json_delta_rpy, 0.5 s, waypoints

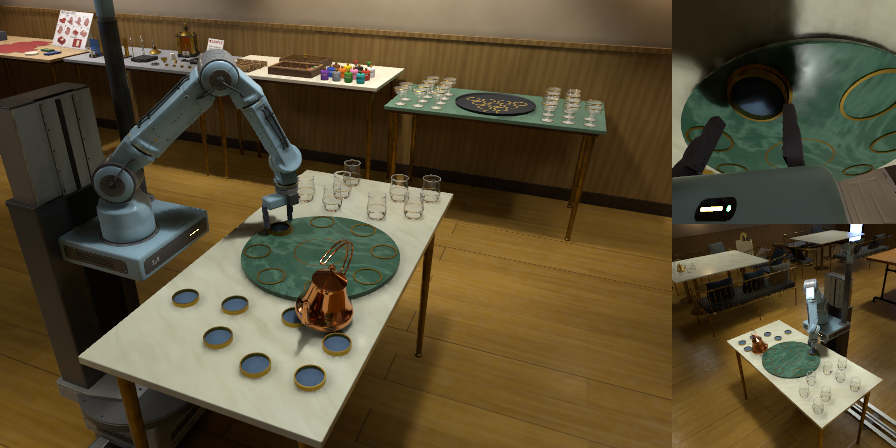R 427 290 59, 1 1 -100, 50 86 1, 72. Base. Camera 1137 -1025 827, -34 81 -47, 92 39 0

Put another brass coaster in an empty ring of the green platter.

{"arm": {"position": {"x": 35.7, "y": -182.1, "z": 12.0}, "rotation": {"roll": 0.0, "pitch": 0.1, "yaw": 0.0}}, "base": {"forward": 0.0, "left": -0.2, "turn_left": 0.0}}
